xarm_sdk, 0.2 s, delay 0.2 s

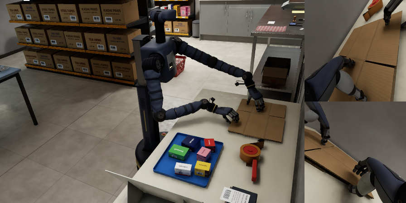R 604 -157 791, 59 -4 -81, 81 -5 59, 39, tips 15 18 124, 21 72 125, 4 72 125, -12 73 122, -27 75 109. L 704 67 785, 2 -1 -100, -71 70 -3, 96, tips 15 12 123, 21 -105 124, 4 -106 125, -13 -107 122, -28 -103 103. Base. Camera 777 -1628 1786, -40 77 -49, 91 42 -9
right.set_servo_cartesian([604.4, -157.3, 791.0, 144.0, 0.3, 86.5])
right.set_gripper_position(348)
right.move_thumb(14.7, 18.2, 124.4)
right.move_index(20.9, 72.4, 125.1)
right.move_middle(4.1, 72.5, 125.4)
right.move_ring(-12.4, 72.6, 121.7)
right.move_little(-27.3, 75.1, 109.2)
left.set_servo_cartesian([704.3, 67.5, 785.2, -178.4, 0.3, -134.3])
left.set_gripper_position(850)
left.move_thumb(15.1, 12.4, 123.0)
left.move_index(21.2, -105.3, 124.4)
left.move_middle(4.0, -106.1, 125.2)
left.move_ring(-12.6, -107.0, 121.7)
left.move_little(-27.5, -103.0, 103.0)
base.move(0.0, 0.0, 0.0)

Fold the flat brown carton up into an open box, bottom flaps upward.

right.set_servo_cartesian([608.5, -158.4, 793.5, 139.4, 0.0, 86.2])
right.set_gripper_position(218)
right.move_thumb(15.7, 23.2, 124.4)
right.move_index(20.9, 72.1, 124.8)
right.move_middle(4.1, 72.0, 125.9)
right.move_ring(-12.5, 73.3, 121.7)
right.move_little(-27.3, 75.3, 109.1)
left.set_servo_cartesian([701.4, 70.1, 772.9, -181.0, -0.1, -134.5])
left.set_gripper_position(779)
left.move_thumb(15.1, 12.6, 123.6)
left.move_index(21.3, -105.7, 124.5)
left.move_middle(5.0, -96.1, 127.7)
left.move_ring(-12.5, -107.2, 121.6)
left.move_little(-27.8, -103.8, 102.1)
base.move(0.2, 0.0, 0.0)
